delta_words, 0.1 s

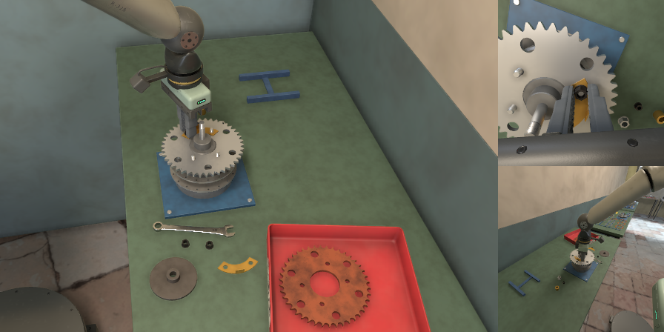R -95 654 720, 0 100 0, -59 0 81, 14. Camera 777, 3 73 69, 100 -4 0

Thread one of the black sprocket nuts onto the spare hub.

R down 1 tipaway 0 open 12
